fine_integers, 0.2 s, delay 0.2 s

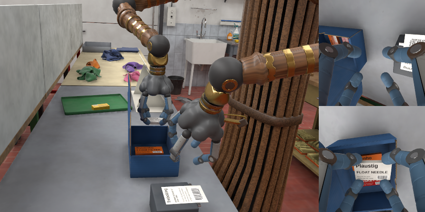R 498 53 137, -1 0 -100, -35 94 0, 60, tips 0 -40 178, 40 -1 177, -2 40 178, -41 2 178. L 543 378 167, 3 -45 -89, -43 80 -42, 64, tips 0 42 179, 42 0 179, 0 -42 178, -42 0 179. Base. Camera 951 1028 558, -41 -85 -33, -91 42 6
49826,5320,13699,5567,-30847,9,6032,0,-3987,17791,4001,-91,17711,-180,4004,17762,-4100,152,17798,54348,37801,16654,6678,-29090,7018,6373,0,4155,17890,4184,27,17856,13,-4179,17850,-4184,-36,17856,0,0,0

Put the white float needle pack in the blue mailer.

53899,12406,11225,7487,-30479,-67,4513,-100,-3186,17492,3090,794,17341,697,2896,17356,-2803,-843,17298,54358,37830,16648,6678,-29093,7026,6393,0,4224,17886,4222,27,17868,13,-4217,17862,-4223,-36,17868,3,-7,4
